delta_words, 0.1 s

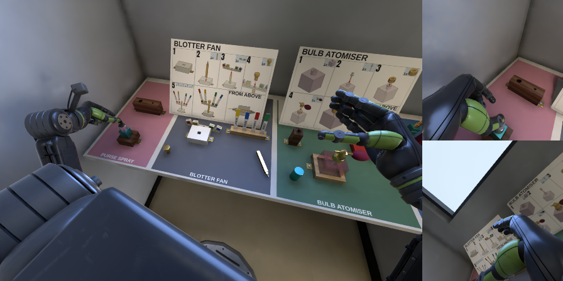R 232 229 242, -82 4 56, 56 -8 82, 96, tips 15 -12 123, 21 106 124, 4 106 125, -13 107 122, -28 104 102. L -347 439 450, 46 78 43, 67 2 -74, 14, tips 18 -27 124, 15 -67 125, 6 -44 74, -10 -40 66, -21 -39 60. Base. Camera 557, 0 79 62, 100 0 0

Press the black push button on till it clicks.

R near 1 L right 1 down 12 near 1 tipaway 0 open 1t496500500i500500500m500500499r500500500l500500500 B500500500
